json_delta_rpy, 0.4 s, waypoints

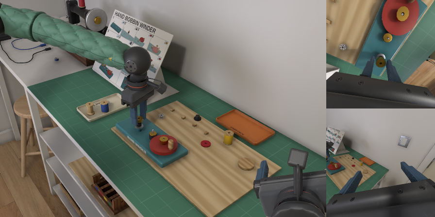R 627 -396 300, 89 42 -17, 45 -79 43, 110. L 716 161 82, -1 -1 -100, -99 -16 1, 33. Camera 129 -547 716, 59 60 -54, 71 -70 1

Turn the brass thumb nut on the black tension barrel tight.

{"right": {"position": {"x": -0.3, "y": -0.1, "z": 0.2}, "rotation": {"roll": -0.1, "pitch": -0.1, "yaw": 0.0}}, "left": {"position": {"x": -0.8, "y": -0.6, "z": 0.2}, "rotation": {"roll": 0.5, "pitch": -0.3, "yaw": 52.1}}}
